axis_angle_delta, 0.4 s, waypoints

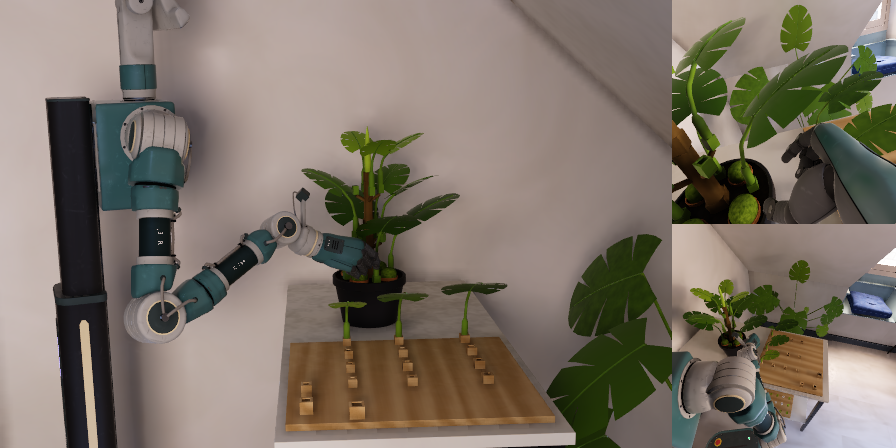R 492 -137 158, 59 49 -64, 70 -70 11, 31, tips 15 16 124, 15 79 126, 7 44 70, -10 41 63, -21 39 56. Base. Camera -196 -1810 594, 35 92 -19, 93 -35 -2

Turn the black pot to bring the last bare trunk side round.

position: -2.0 2.5 -1.5; rotation: -0.91 0.36 -0.22 16.5; gripper: 3.9; thumb: 0.0 -0.6 0.0; index: 0.0 0.5 0.0; middle: -0.1 0.0 0.4; ring: 0.0 -0.1 0.2; little: 0.0 0.0 0.3
